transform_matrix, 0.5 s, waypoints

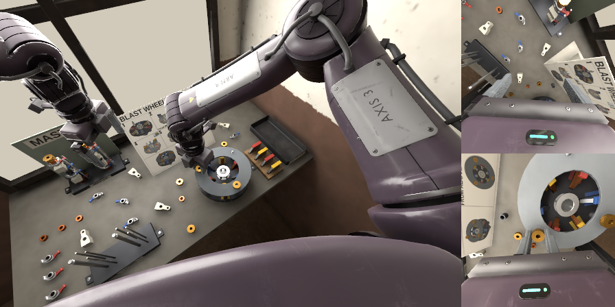R 467 24 912, 1 -1 -100, -68 -73 0, 26. L 511 258 1050, 0 0 -100, 94 -34 0, 110. Base. Camera 127 -13 1479, 55 -12 -83, -21 -98 0
right matrix: 0.735 -0.678 0.006 0.467 -0.678 -0.735 -0.006 0.024 0.008 0.000 -1.000 0.912; gripper: 0.026
left matrix: 0.340 0.940 0.002 0.511 0.940 -0.340 -0.001 0.258 0.000 0.002 -1.000 1.050; gripper: 0.110
base: 0.000 0.000 0.000

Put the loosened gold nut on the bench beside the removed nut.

right matrix: 0.488 -0.873 -0.001 0.451 -0.873 -0.488 -0.002 0.032 0.001 0.002 -1.000 0.943; gripper: 0.000
left matrix: 0.340 0.940 0.003 0.511 0.940 -0.340 -0.001 0.258 0.000 0.003 -1.000 1.050
